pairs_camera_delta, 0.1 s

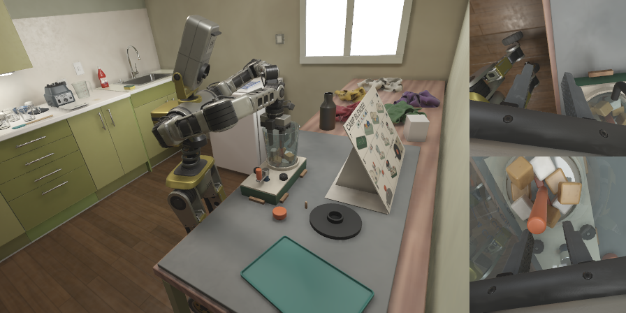R 166 -51 1072, 12 87 47, 75 23 -62, 40. L 183 -189 1286, 11 88 47, 56 33 -75, 39. Base. Camera 1589, -12 -88 -47

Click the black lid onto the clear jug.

R: position x=-1 y=-7 z=-4 rotation rx=+0.0 ry=+0.0 rz=-0.1 | base forward=+0 left=+0 turn_left=+0.0
